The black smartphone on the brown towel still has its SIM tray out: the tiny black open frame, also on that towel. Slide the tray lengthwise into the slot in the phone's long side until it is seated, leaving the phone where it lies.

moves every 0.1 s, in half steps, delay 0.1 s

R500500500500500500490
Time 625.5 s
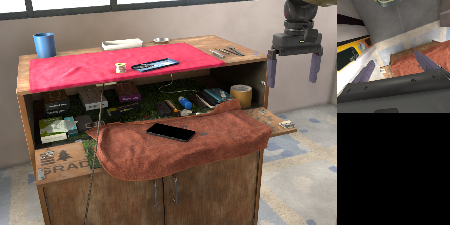C524 R580579468500600499403500476110e588521390

R493504506502498501500
R483512515507494502483
R472522526509490502500
R464528535511488503489
R457532541516488504500
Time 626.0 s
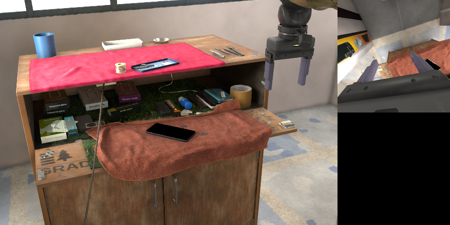C524 R575583473499600504404500471080e588522391

R452536544518486505490
R445540550519484507500
R441544556519482509489
R435546559519482509500
R432548562519482509490
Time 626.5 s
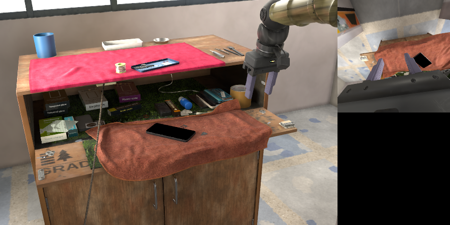C524 R561594486490597520410500457058e584526397

R431550565520480511500
R429550565520480513489
R427550566520482513500
R427552566518482512500
R429550565518482512500
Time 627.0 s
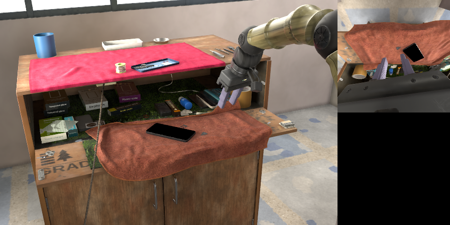C524 R541608504475591534419500442037e580535410

R430550563516484514500
R433548560516484514500
R435546559514486513500
R440542554511488509500
R445542548508490508500
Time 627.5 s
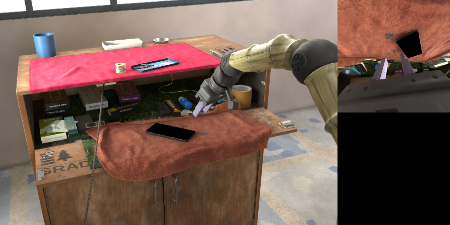C524 R522622521460582541428500430037e576552425

R452538542508492506500
R459536538505496505500
R467530530
R475526523
R485516514
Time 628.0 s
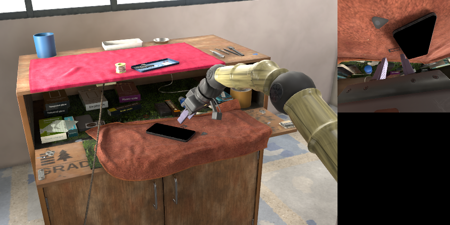C524 R511632531455579542432500427037e569572435

R493506506
hold
hold
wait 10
R500498500500500500497
R501502502
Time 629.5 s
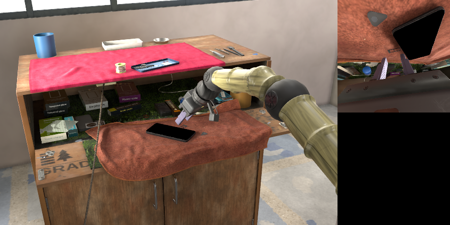C524 R509633532455579542432500427037e567577436

R502506501500500500497
R502510501500500500497
R501508502500500500497
R501508502500500500497
R501508502500500500497
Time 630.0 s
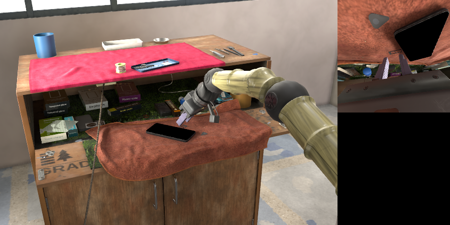C524 R510635533455579542432500427030e567578437

R500506500500500500497
R500506500500500500497
R500504500500500500497
R502504499
R500504500
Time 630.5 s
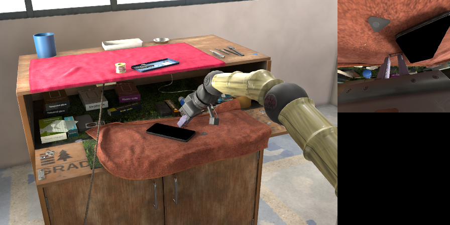C524 R510637533455579542432500427022e567579437

R500502500
R500504500
R500500500
hold
hold
hold
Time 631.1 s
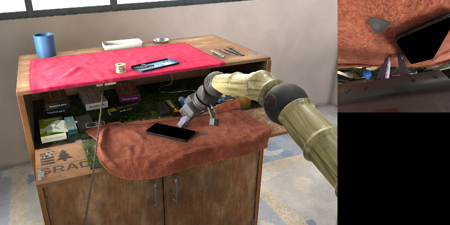C524 R510638533455579542432500427022e567579437

hold
hold
R500500500500500500497
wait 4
R500500500500500500497
hold
R500500500500500500497
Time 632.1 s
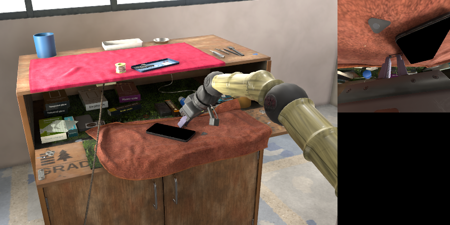C524 R510638533455579542432500427017e567579437

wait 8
R500490500
R500480500500502500500
R499476496500512500500
R497478490500524500500
R492480479500534500500
R487484468500542500500
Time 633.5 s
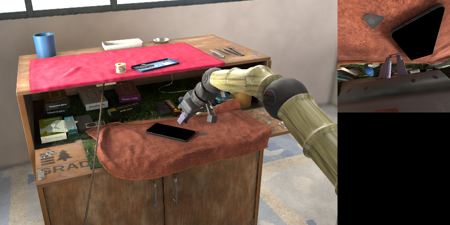C524 R510633532459579546425500434017e565574434

R483488461500548500500
R481490455500552500500
R482492451500556500500
R481496447500558500500
R481500445498558501500
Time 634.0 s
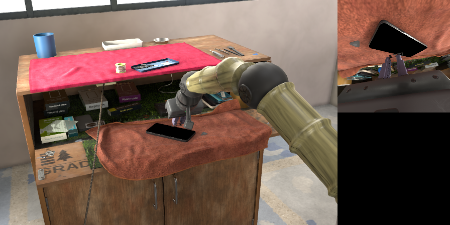C524 R505630521484579560403500474017e546561418

R481504445498558501500
R483508447499556498500
R485510444499552498500
R480516451500546500500
R481520462500538500500
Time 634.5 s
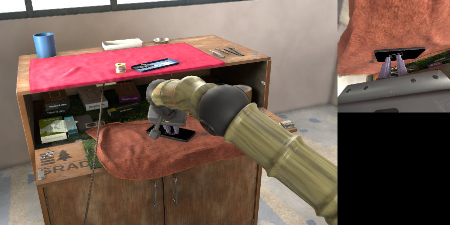C524 R501631507516579559404500527017e525569403

R486524473500528500500
R493520483500518500500
R500512494
R505506503
R507500502
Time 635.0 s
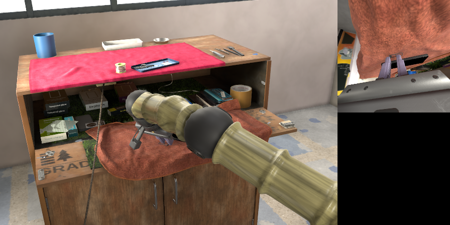C524 R497637500529579554412500548017e520578401

hold
hold
R501498502
hold
R500500500
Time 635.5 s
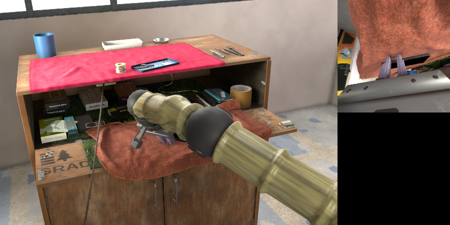C524 R498636501529579554412500548017e520578402

R499500498
R498500499
R494498508500494500500
R488498516500488500500
R485498521500484500500
R485500521500484500500
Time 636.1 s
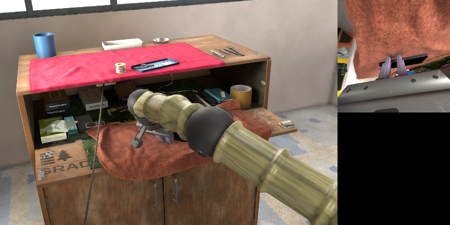C524 R497636502527579555410500544017e521578403

R492500515500490500500
hold
hold
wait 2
R500500500
R500502500
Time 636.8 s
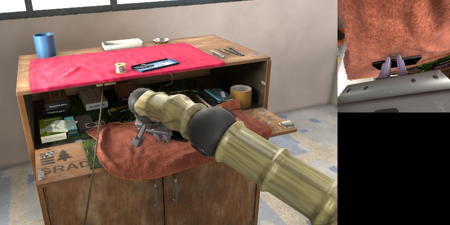C524 R495637505523579557407500537017e522579405

hold
R500502500
R500502500
R500504500
hold
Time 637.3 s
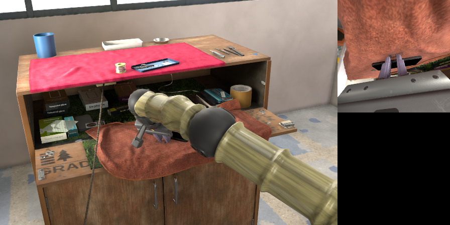C524 R495637505523579557407500537017e522580405

R500502500
R500500500
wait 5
R500500500500498500506
hold
hold
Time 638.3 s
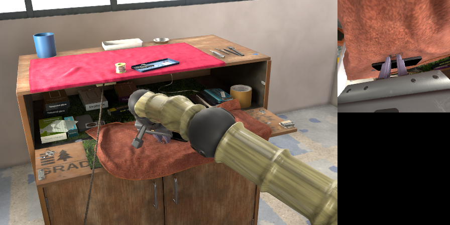C524 R495637506522579557407500536023e522580405

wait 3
R502492499
R500486500500498500500
R498488499498484501500
R496494499494468502503
R494492500490456503500
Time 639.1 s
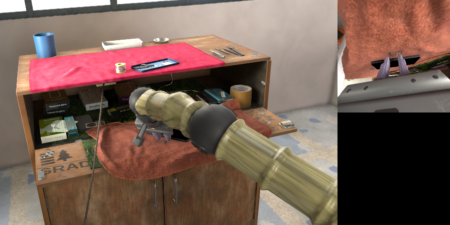C524 R494636505519579558405500531023e522577404

R494492502490446501500
R494492500487436499500
R495492497485430498500
R498492499487426497500
R499494498486424495500
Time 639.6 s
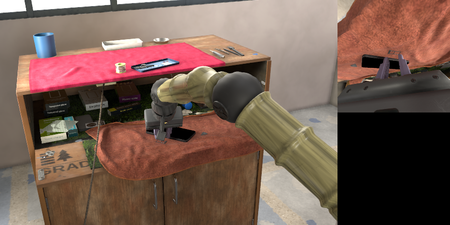C524 R493634505489586550402501478026e536562410

R503496497487424491500
R505500496489428491500
R505504496489432491500
R505506496491440490500
R503506497495450491500
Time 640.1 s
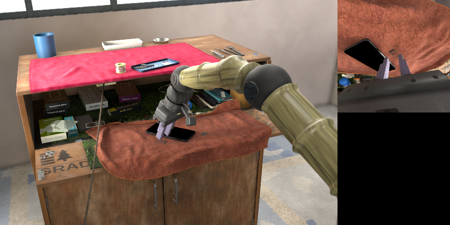C524 R493634504469592525439500421026e552565424

R501506496496460495500
R501504498497478497500
hold
hold
hold
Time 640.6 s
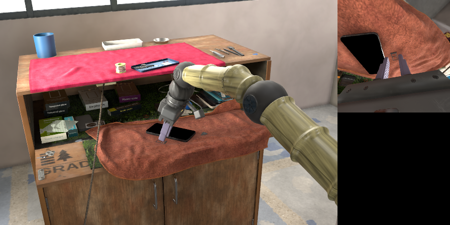C524 R494635504468594512464500407026e553575429

hold
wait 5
R500504500
R499508498
R499510498500502500500
R502508499
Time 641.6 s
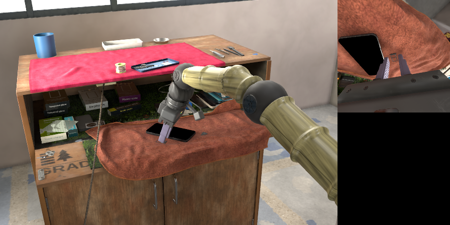C524 R493636503468594512464500407026e553575429

R502506499
R500506500
hold
R499504498
hold
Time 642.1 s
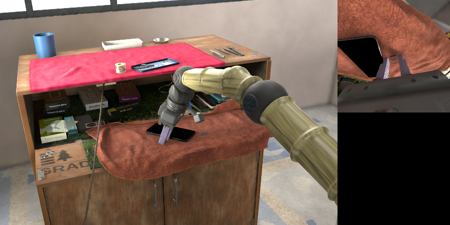C524 R494638503468594512463500407026e553575429

R500502500
R500504500
R500504500
R500500500
hold
R500500500
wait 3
R500500500500500500497
hold
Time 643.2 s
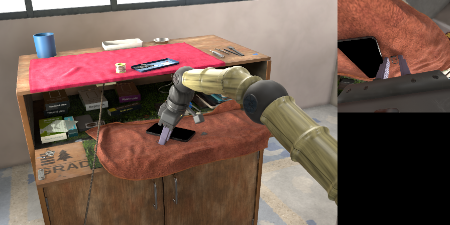C524 R494638503468594512463500407026e553574429

R500500500500500500497
hold
R500500500500500500497
hold
R500500500500500500497
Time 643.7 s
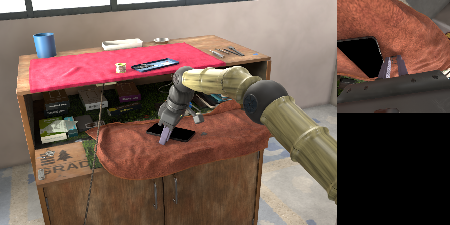C524 R494638503468594512463500407019e553575429

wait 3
R500494500
R500488500500504500500
R499490498500518500500
R499494498500532500500
R501494496500548500500
R503496495500558500500
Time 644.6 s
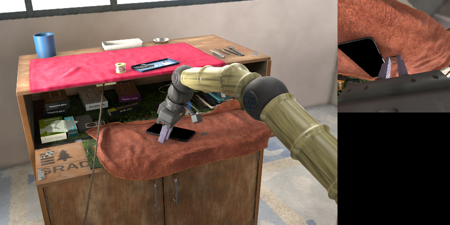C524 R493637503470594516451500413019e552571427

R504496493500566500500
R506498492500574500500
R508496490500578500500
R509496489500580500500
R514500490500578500500
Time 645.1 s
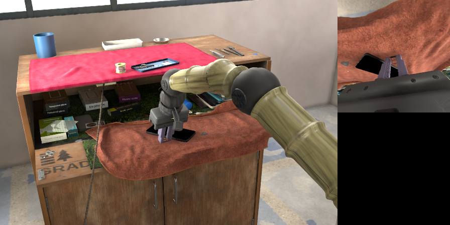C524 R495636501486594531408500460019e543564417

R514502490500576500500
R514502490500570500500
R512504492500564500500
R509504495500554500500
R506504498500540500500
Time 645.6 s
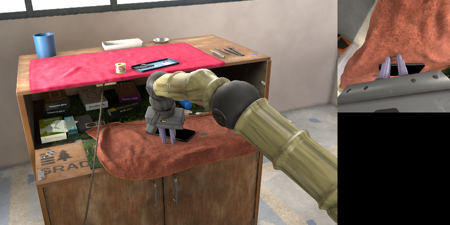C524 R498636499509594533404500528019e534570413

R504502499500522500500
hold
R502500499
R502500499500500500500
R500500500
hold
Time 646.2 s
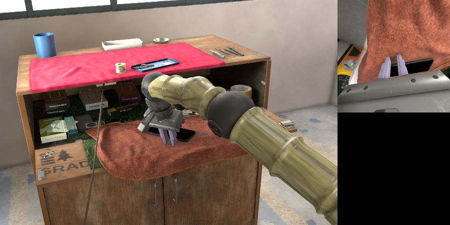C524 R499637499516594531411500546019e532575414

hold
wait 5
R501498502
R504498505
R504500507
R502500506
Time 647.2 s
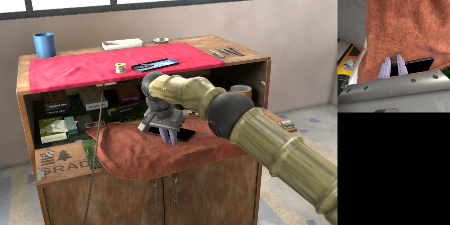C524 R500637499516594531411500546019e532575415

hold
hold
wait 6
R501500502
R501498504
R503500503
